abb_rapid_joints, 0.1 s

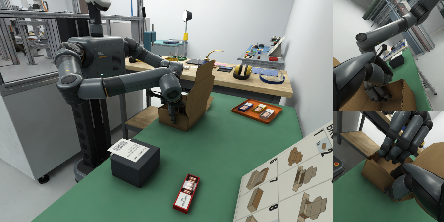R joints 58 49 -47 87 102 -75 -51, 605 -109 861, 1 0 -100, -4 100 0, 3, tips 17 39 122, 25 59 125, 6 58 124, -14 57 120. L joints 45 43 -45 116 75 -38 -10, 534 -90 935, 14 -51 -85, -24 81 -53, 0, tips 16 -44 122, 24 -51 125, 6 -50 124, -13 -51 121. Torso joints 559. Base. Camera 911 -782 1275, -42 79 -44, 88 48 3
T_ROB_R: MoveAbsJ [58.1,49.1,-46.9,86.9,101.7,-74.9,-51.5], vmax, fine, tool0;
T_ROB_R: g_MoveTo 2.8;
T_ROB_R: Set_thumb [17.2,39.2,122.1];
T_ROB_R: Set_index [24.6,59.1,124.6];
T_ROB_R: Set_middle [5.6,58.0,123.6];
T_ROB_R: Set_ring [-13.5,57.3,119.7];
T_ROB_L: MoveAbsJ [45.0,42.8,-45.5,115.9,75.3,-37.6,-9.6], vmax, fine, tool0;
T_ROB_L: g_MoveTo 0.0;
T_ROB_L: Set_thumb [16.2,-43.7,122.4];
T_ROB_L: Set_index [23.9,-51.5,124.6];
T_ROB_L: Set_middle [5.6,-50.1,124.0];
T_ROB_L: Set_ring [-12.9,-51.2,121.3];
Set_torso [559.1];
Set_base [0.0,0.0,0.0];

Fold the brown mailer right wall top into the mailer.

T_ROB_R: MoveAbsJ [58.0,49.2,-46.9,87.2,101.6,-74.9,-51.4], vmax, fine, tool0;
T_ROB_R: g_MoveTo 0.0;
T_ROB_R: Set_thumb [21.0,67.4,108.0];
T_ROB_R: Set_index [22.6,38.4,115.5];
T_ROB_R: Set_middle [5.6,47.2,117.9];
T_ROB_R: Set_ring [-13.6,55.9,119.1];
T_ROB_L: MoveAbsJ [45.1,42.9,-45.5,115.9,75.3,-37.6,-9.5], vmax, fine, tool0;
T_ROB_L: Set_thumb [22.4,-76.6,104.1];
T_ROB_L: Set_index [21.9,-30.7,113.7];
T_ROB_L: Set_middle [5.6,-40.6,118.2];
T_ROB_L: Set_ring [-12.5,-51.2,121.3];
